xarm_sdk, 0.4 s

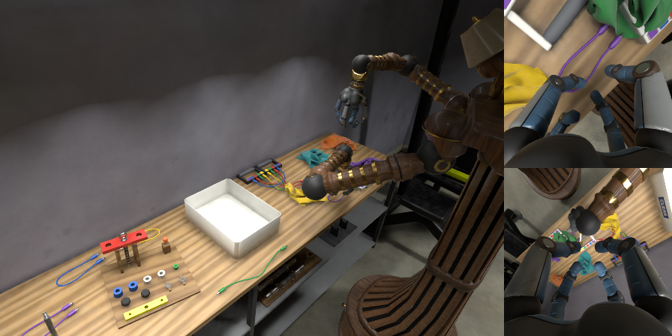R 547 63 487, 1 0 -100, 99 14 1, 44, tips 0 -32 178, 31 0 179, 0 31 178, -32 0 179. L 522 13 64, 1 -25 -97, 0 -97 25, 70, tips 0 55 179, 19 0 179, 0 -34 132, -20 0 179. Base. Camera -186 1469 1170, 59 -60 -54, -69 -72 5
right.set_servo_cartesian([547.1, 63.3, 486.5, 179.7, 0.1, 97.9])
right.set_gripper_position(189)
right.move_thumb(0.0, -31.7, 178.5)
right.move_index(31.5, -0.1, 178.6)
right.move_middle(0.2, 31.4, 178.5)
right.move_ring(-31.7, -0.1, 178.7)
left.set_servo_cartesian([522.2, 12.6, 64.1, 165.2, -0.4, 0.1])
left.set_gripper_position(303)
left.move_thumb(0.0, 55.0, 178.8)
left.move_index(19.4, 0.1, 178.8)
left.move_middle(0.1, -34.2, 132.3)
left.move_ring(-19.9, -0.1, 178.8)
base.move(0.0, 0.0, 0.0)

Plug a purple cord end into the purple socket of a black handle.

right.set_servo_cartesian([547.0, 63.0, 486.5, 179.7, 0.1, 97.9])
right.set_gripper_position(190)
right.move_thumb(0.0, -31.8, 178.5)
right.move_index(31.3, -0.1, 178.8)
right.move_middle(0.2, 31.5, 178.5)
right.move_ring(-31.8, 0.0, 178.7)
left.set_servo_cartesian([518.3, 5.2, 33.0, 165.2, -0.1, 4.6])
left.move_thumb(0.0, 55.5, 179.4)
left.move_index(19.5, 0.1, 178.8)
left.move_middle(0.1, -34.3, 132.3)
left.move_ring(-20.0, -0.1, 178.7)
